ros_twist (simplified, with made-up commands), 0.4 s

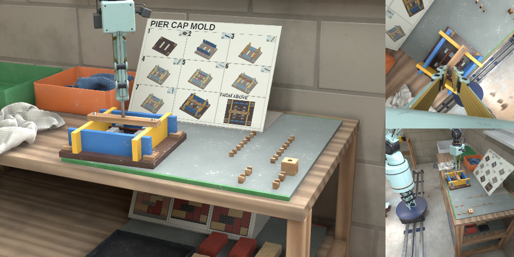R 387 -618 174, 0 0 -100, -100 2 0, 15. Base. Camera -1164 -519 603, 93 -17 -33, -19 -98 -2

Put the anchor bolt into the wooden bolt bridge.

twist: {linear: {x: 0.002, y: 0.001, z: -0.062}, angular: {x: 0.00, y: 0.00, z: 0.00}}
gripper: {position: 0.007}
cmd_vel: {linear: {x: 0.000, y: 0.000}, angular: {z: 0.000}}
